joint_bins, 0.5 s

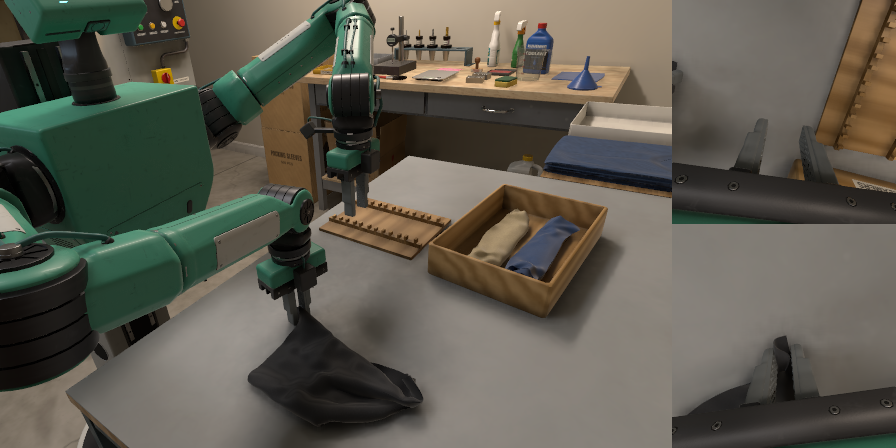R joints 96 21 -102 114 -90 79 -67, 456 -9 12, 1 0 -100, 34 94 0, 15. L joints 131 41 -124 120 114 -72 60, 479 183 142, 0 -1 -100, 11 99 -1, 33. Torso joints 501. Base. Camera 830 -489 514, -45 76 -48, 87 48 -6

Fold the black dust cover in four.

128 128 128 128 129 128 127 16 128 128 128 128 128 128 128 77 128 128 128 128
